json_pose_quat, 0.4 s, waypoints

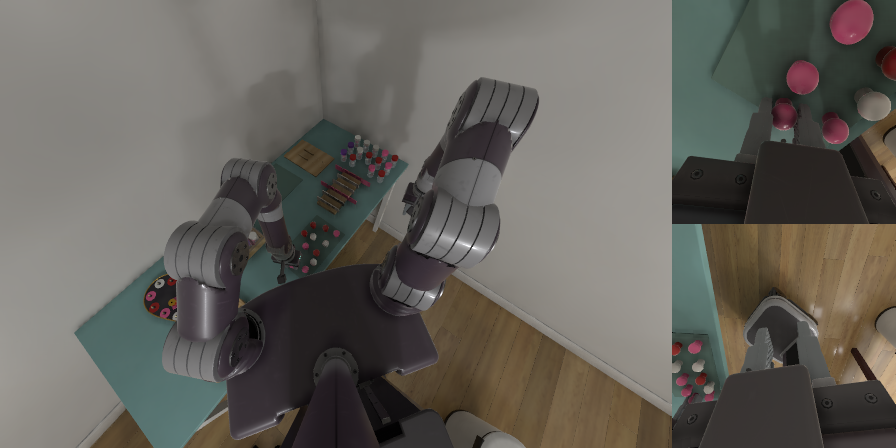R 297 -387 203, 0 0 -100, -65 -76 0, 28. L 296 70 28, 0 0 -100, -49 -87 0, 26. Base. Head -17 63. Camera 2 -21 885, 43 -13 -89, -30 -95 0
{"right": {"position": [0.297, -0.387, 0.203], "rotation": [0.001, -0.939, 0.344, 0.002], "gripper": 0.028}, "left": {"position": [0.296, 0.070, 0.028], "rotation": [0.000, 0.968, -0.251, 0.000], "gripper": 0.026}, "base": [0.000, 0.000, 0.000], "head": [-0.302, 1.101]}

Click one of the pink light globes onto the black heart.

{"right": {"rotation": [0.001, -0.941, 0.338, 0.001]}, "left": {"position": [0.297, 0.070, 0.044], "rotation": [0.001, 0.968, -0.251, 0.001], "gripper": 0.000}, "base": [0.000, 0.000, -0.001], "head": [-0.301, 1.092]}
